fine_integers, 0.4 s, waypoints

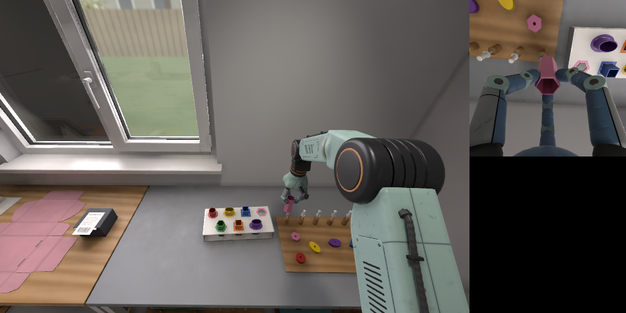R 583 -7 203, 0 1 -100, 40 92 1, 27, tips 0 -22 146, 19 11 146, -19 11 146. Base. Camera 57 213 799, 81 3 -58, 4 -100 0
58280,-720,20251,-6374,-30728,-119,2734,0,-2195,14610,1880,1056,14624,-1867,1064,14616,0,0,0

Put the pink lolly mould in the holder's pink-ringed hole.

60947,8048,18369,-6825,-30685,-239,1261,0,-1587,14363,861,524,14199,-859,534,14195,-20,8,-1
